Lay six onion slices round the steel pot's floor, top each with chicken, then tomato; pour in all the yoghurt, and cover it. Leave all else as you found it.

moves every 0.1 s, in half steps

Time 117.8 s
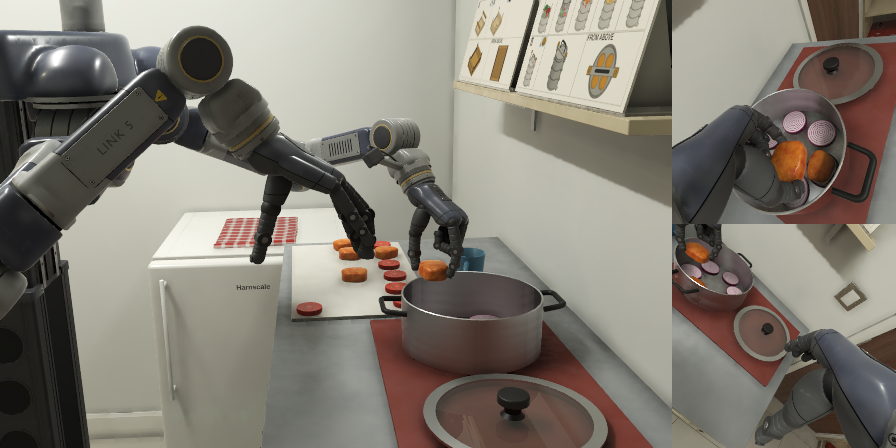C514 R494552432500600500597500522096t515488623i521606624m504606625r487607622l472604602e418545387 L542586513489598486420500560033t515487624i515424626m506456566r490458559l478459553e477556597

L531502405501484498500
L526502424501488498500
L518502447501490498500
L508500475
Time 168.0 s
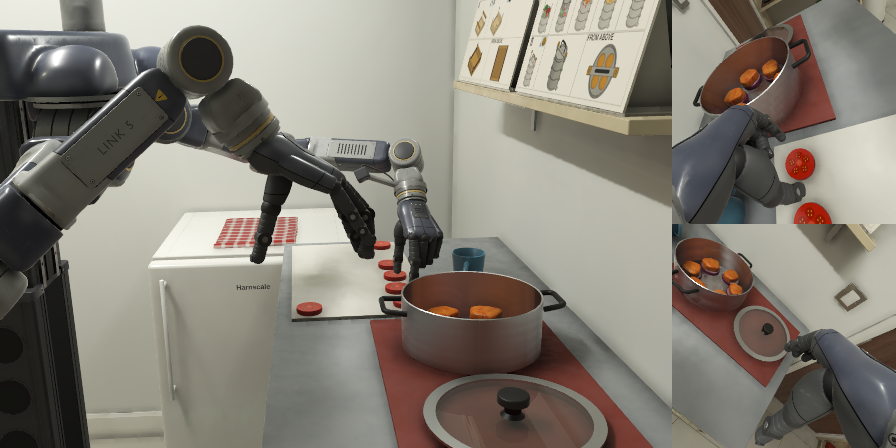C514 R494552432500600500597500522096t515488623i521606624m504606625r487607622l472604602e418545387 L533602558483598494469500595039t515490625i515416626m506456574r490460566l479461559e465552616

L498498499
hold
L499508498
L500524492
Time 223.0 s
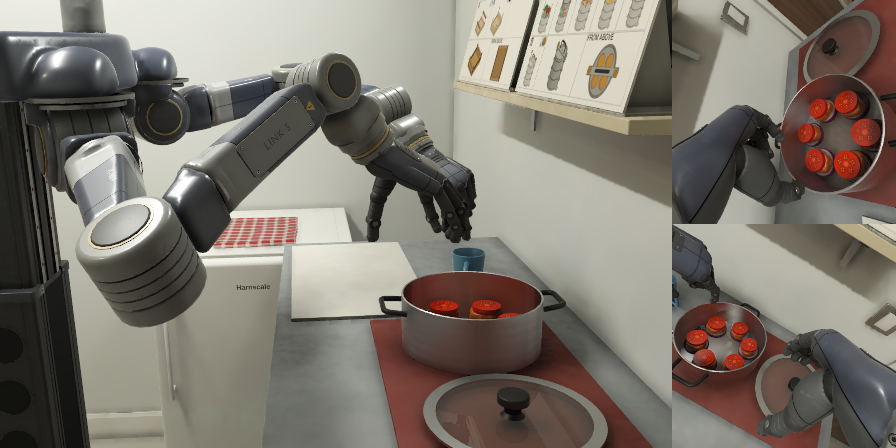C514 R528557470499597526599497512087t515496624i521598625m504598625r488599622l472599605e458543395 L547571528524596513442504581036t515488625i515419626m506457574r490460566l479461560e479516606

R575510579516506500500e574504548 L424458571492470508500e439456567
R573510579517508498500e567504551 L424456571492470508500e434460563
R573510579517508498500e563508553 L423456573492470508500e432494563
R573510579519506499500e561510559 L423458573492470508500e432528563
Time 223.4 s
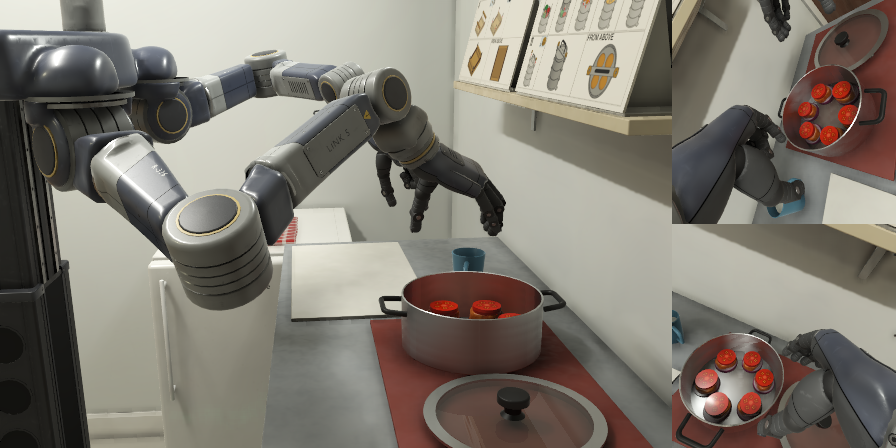C514 R544559488500593538600497507087t515496624i521598625m504598625r488599622l472599605e473543406 L530562543516598511425505566036t515488625i515419626m506457574r490460566l479461560e464510621

R573510579518506501500e556508562 L423458575492470506500e428526556
R573510579516508500500e553506567 L423462575494468509500e425528551
R573512579517508498500e548508570 L423466575492468508500e418522545
R570514580519508499500e544508571 L421470574492468508500
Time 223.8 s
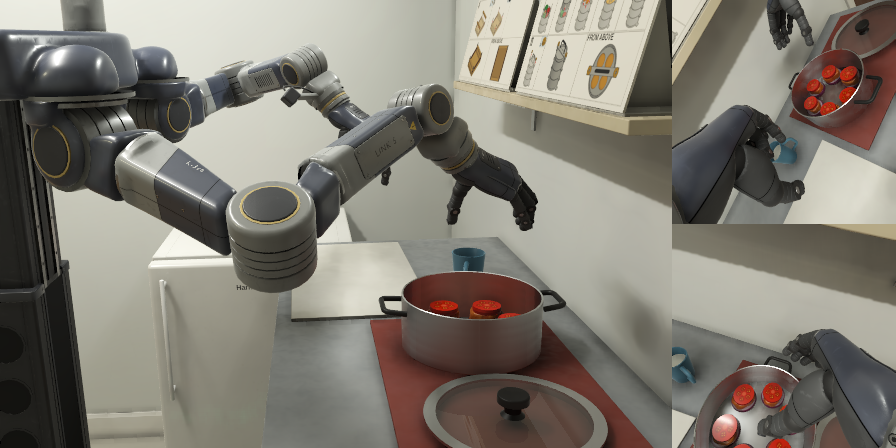C514 R561561506502587549600497502087t515496624i521598625m504598625r488599622l472599605e484545420 L513555559510599508411505546036t515488625i515419626m506457574r490460566l479461560e446515633

R561520584519508499500 L418474576492468508500
R550526585519508499500 L418482576492470508500
R535536590521510499500 L418488576492470508500
R522546592521510499500e512530565 L421492574492470508500e380518508
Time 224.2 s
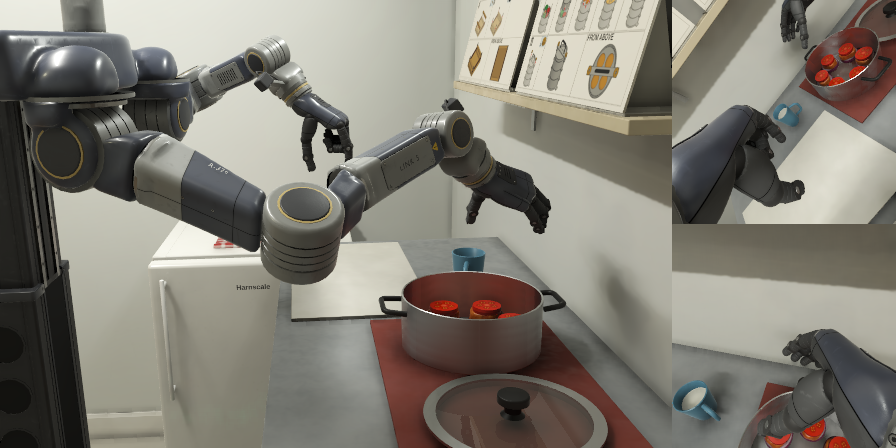C514 R570568527504579561600498496087t515496624i521598625m504598625r488599622l472599605e491548436 L495551576503600503403502524036t515488625i515419626m506457574r490460566l479461560e422518639

R504554590521508499500e503536559 L435496560492474506500
R488560586521508499500e497542553 L454500542495482505500
R475566580520508501500e487550548 L476500521497490503500
R469564572518508501500e484550545
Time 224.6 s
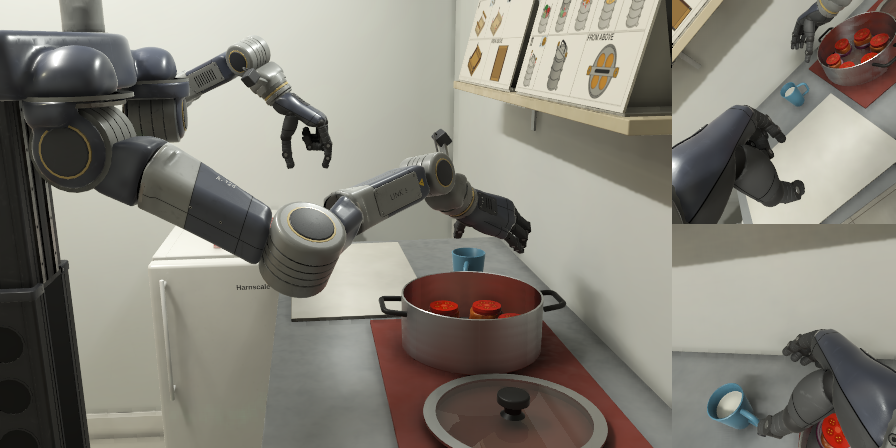C514 R567581546507569572600499491087t515496624i521598625m504598625r488599622l472599605e490557448 L487552584500600500401500512036t515488625i515419626m506457574r490460566l479461560e404521638

R470550558515506500500e483542535
R475536541510504501500e487530528
R485518519506502500500e492516514
hold
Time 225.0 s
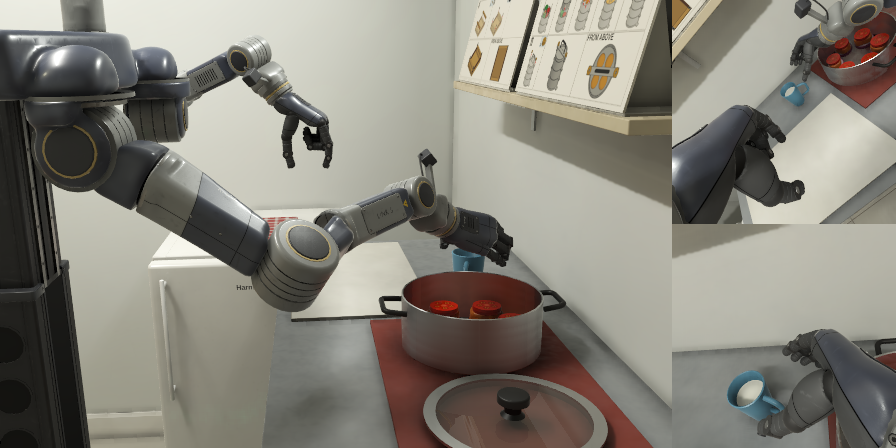C514 R563588554509565576599500488087t515496624i521598625m504598625r488599622l472599605e487564454 L487551583500600500401500512036t515488625i515419626m506457574r490460566l479461560e405521638

hold
R499498498
hold
hold
R499496498
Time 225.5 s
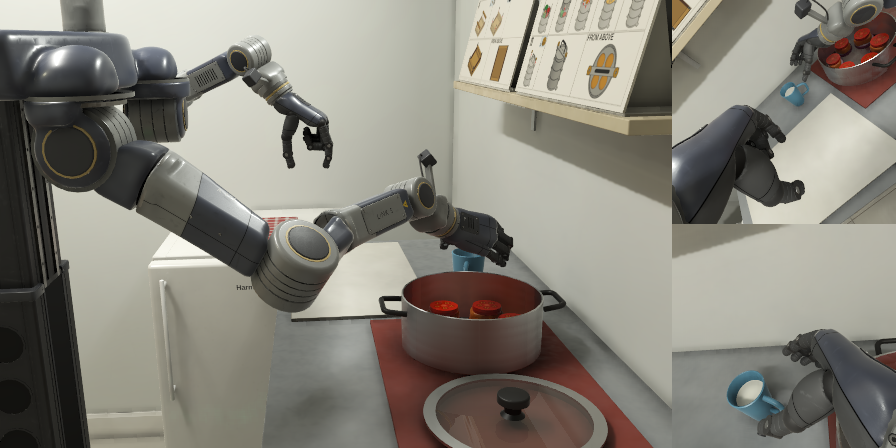C514 R563588554509564576599500488087t515496624i521598625m504598625r488599622l472599605e487564454 L487552583500600500401500512036t515488625i515419626m506457574r490460566l479461560e405521638

R499496496
L497498495
hold
hold
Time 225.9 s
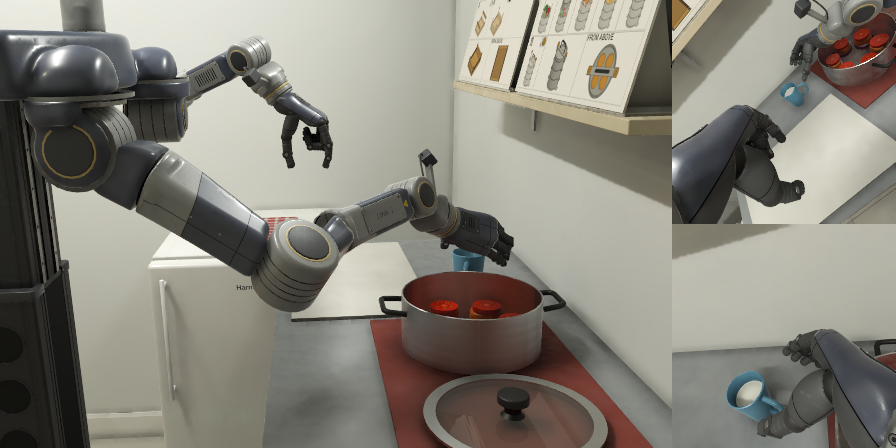C514 R564587554509564576599500488087t515496624i521598625m504598625r488599622l472599605e487564453 L487551583500600500401500512036t515488625i515419626m506457574r490460566l479461560e405521638

hold
R498514522491502502500t500504501i500498500m500499500r500498500l500498501
R501530546485502502500t500510501i500495501m500497500
R502544556489500501500t500504500i500498500m500499500r500498500
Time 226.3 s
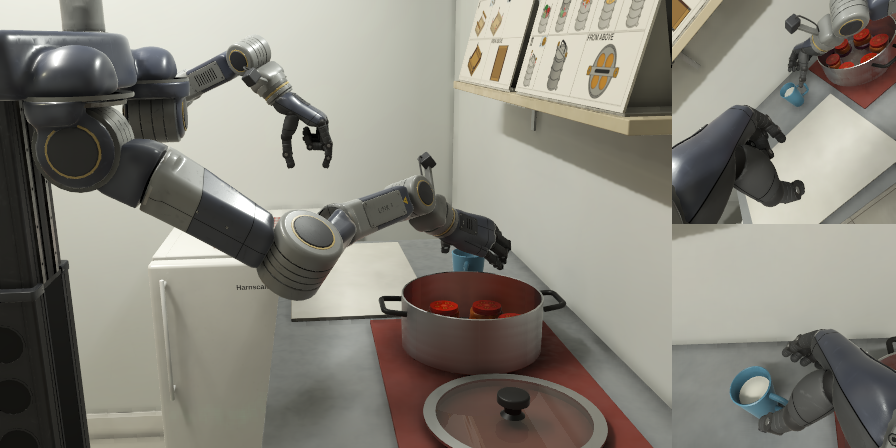C514 R564592560509569571599500488079t515501625i521595626m504596625r488598622l472597606e489562460 L487551583500600500401500512036t515488625i515419626m506457574r490460566l479461560e405521638

R505554553494500500500t500498499i500501500
R504548542
R500536531t500503500i500497500m500496500r500496500l501498501
R500528523t500506500m500495500r500495500l501497501
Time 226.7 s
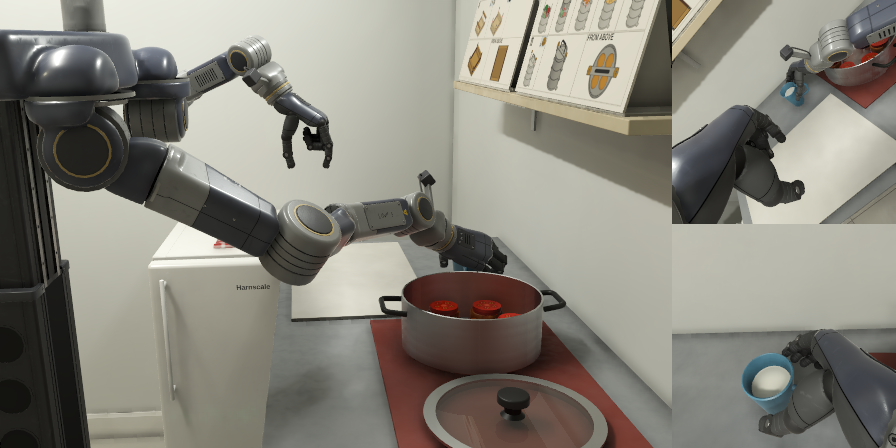C514 R565602569508571570599500488079t515500624i521594626m504595625r488595622l472596607e488561472 L487551583500600500401500512036t515488625i515419626m506457574r490460566l479461560e405521638

R499524518i500496500m500495500r500495500
R499512510t500505500i500496500m500495500r500495500l500497501
Rt500505500i500496500m500495500r500495500l500494502
Rt500505500i500496500m500495500r500495500l500490502
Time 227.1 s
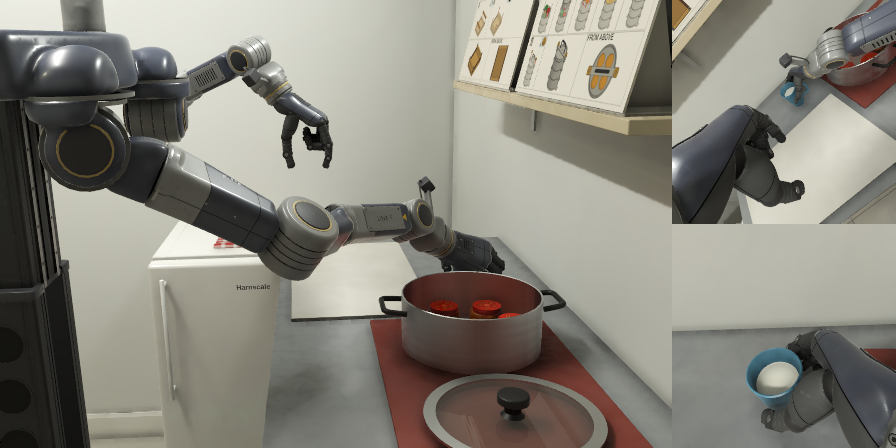C514 R565605572509571570599500488066t515507624i521589626m504588625r488589622l473590609e487561476 L487552583500600500401500512036t515488625i515419626m506457574r490460566l479461560e405521638

Rt500504500i500496500m500495500r500495500
Rt500504500i500496500m500495500r500495500l500494500
Rt500504500i500496500m500495500r500495500l500496500
Rt500504500i500496500m500495500r500495500l500496500
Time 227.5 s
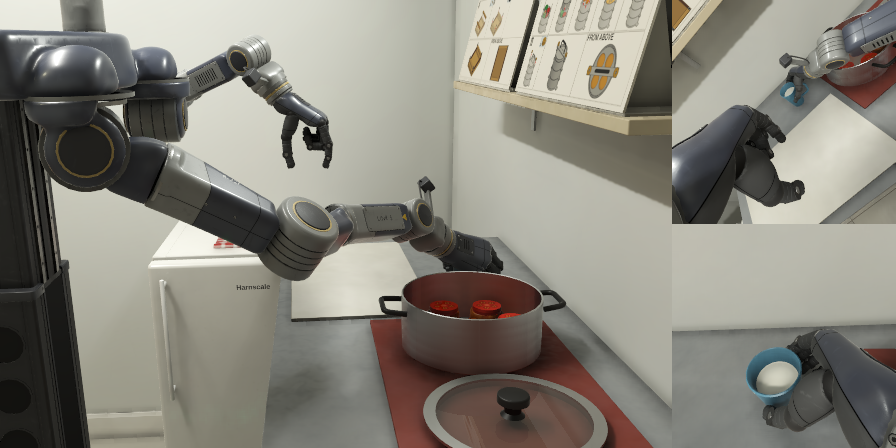C514 R565605572509571570599500487058t515511624i521585626m504583625r488583622l473582609e487561476 L487551583500600500401500512036t515488625i515419626m506457574r490460566l479461560e405521638

Rt500499500i500496500m500495500r500495500l500495500
Ri500496500m499500500r500495500l500496500
Rt500501500i500500499m499500500l500499500
Rt500510500i500498500m500499500l500501500
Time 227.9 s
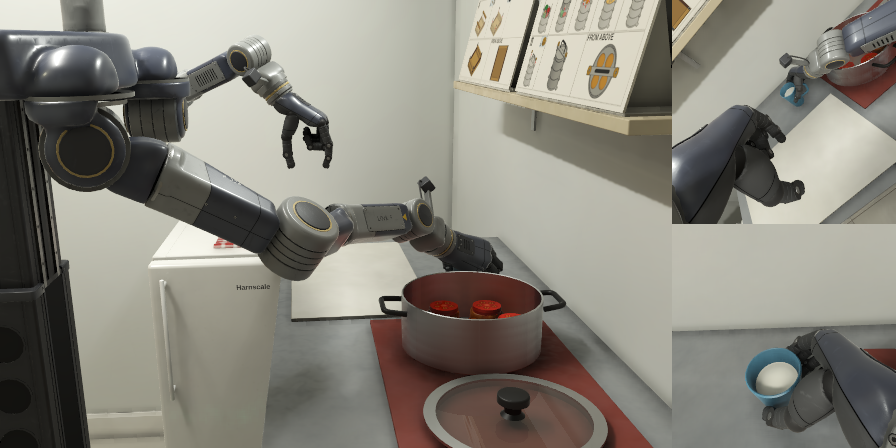C514 R565605572509571570599500487057t515510624i521582625m503581625r488577622l473577609e487561476 L487552583500600500401500512036t515488625i515419626m506457574r490460566l479461560e405521638

Rt501517498i500495499m501496499
Rt501519498i500492500m501495499
Rt501516498i500491500m500494499
Rt501517498i500488500m500492499r500498500l500499500
Ri499488499
hold
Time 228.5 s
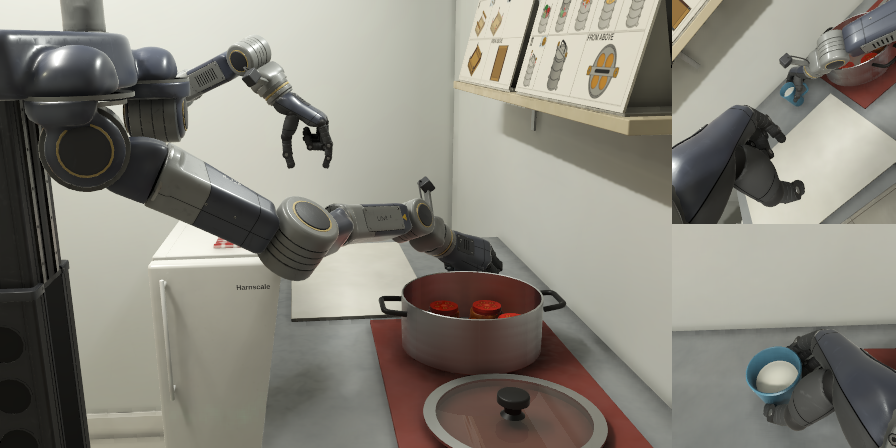C514 R565605572509571570599500487053t515514625i521582626m504581626r488576622l473578609e487561476 L487551583500600500401500512036t515488625i515419626m506457574r490460566l479461560e405521638

hold
R499482498e507488498
R499464498e510484492
R497444495e512482487
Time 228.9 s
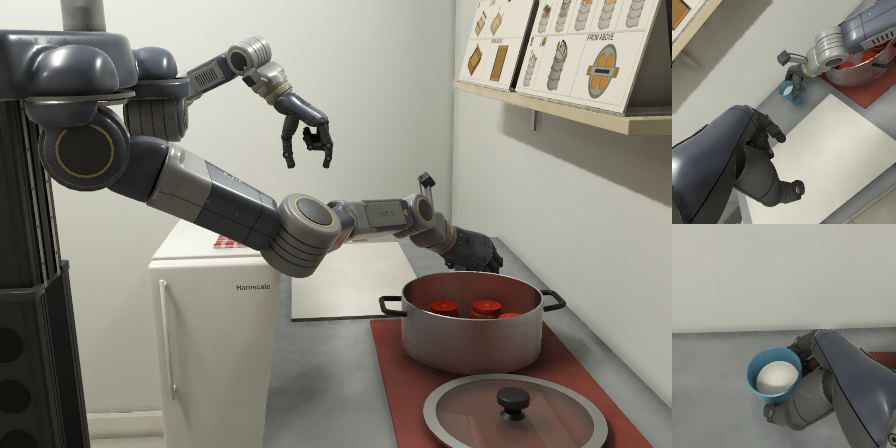C514 R565602572509571570599500487053t515513625i521582626m504580626r488575622l473578609e488559475 L487552583500600500401500512036t515488625i515419626m506457574r490460566l479461560e405521638

R495432486e514482479
R494428467500498500500e515486458
R496434445500496500500
R495442431500496500500
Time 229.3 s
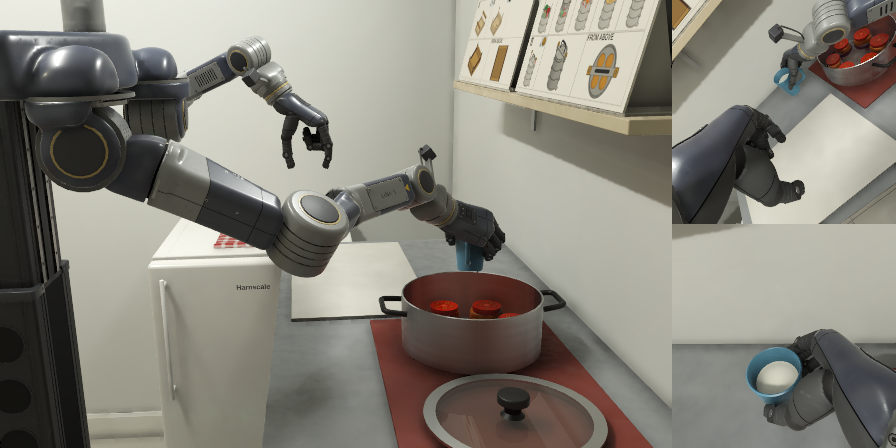C514 R565588565508571570599500488053t515513625i521582626m504580626r488575622l473578609e491557466 L487552583500600500401500512036t515488625i515419626m506457574r490460566l479461560e405521638

R493448422500496500500 L499498498
R491456417498494499500e499498425
R491462415496494499500e496494427
R491470415492494498500e493492432
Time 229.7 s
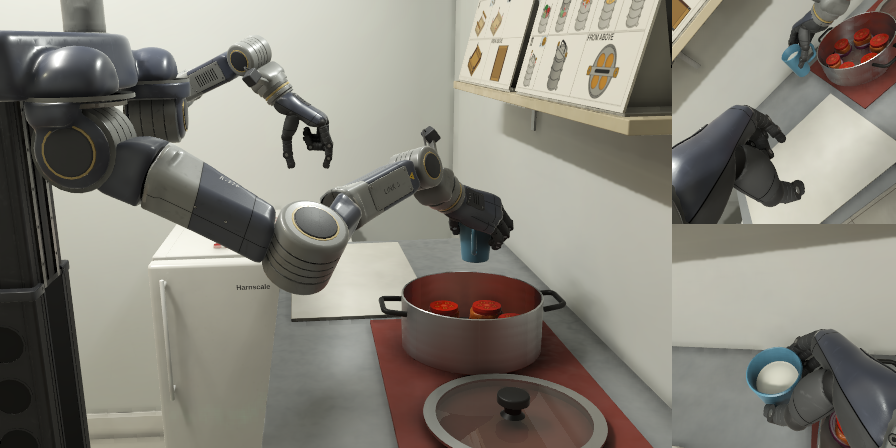C514 R564578548506572569600499492053t515513625i521582626m504580626r488575622l473578609e491557450 L487552583500600500401500512036t515488625i515419626m506457574r490460566l479461560e405521638

R492480413487492495500e489494437
R492488411483492494500e487492439
R493492409481494495500e485492440
R492494411481494493500e484490442
